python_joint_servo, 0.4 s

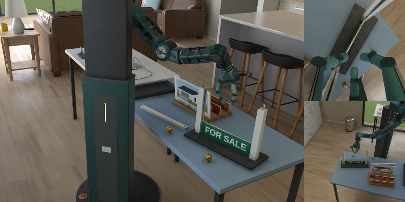R joints 111 45 60 37 -86 102, -70 -572 258, -10 -16 -98, -84 54 0, 30, tips 0 -24 152, 20 11 152, -20 12 153. Torso joints 750. Base. Camera -1541 -537 890, 89 20 -41, 24 -97 3
arm.servo_j([1.929, 0.793, 1.045, 0.643, -1.497, 1.780])
arm.gripper.move(0.030)
arm.move_thumb(0.000, -0.024, 0.152)
arm.move_index(0.020, 0.011, 0.152)
arm.move_middle(-0.020, 0.012, 0.153)
torso.move(0.750)
base.move(0.000, 0.000, 0.000)

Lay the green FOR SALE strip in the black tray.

arm.servo_j([1.929, 0.792, 1.061, 0.643, -1.509, 1.790])
arm.move_index(0.020, 0.012, 0.152)
torso.move(0.707)
base.move(0.000, 0.000, 0.001)
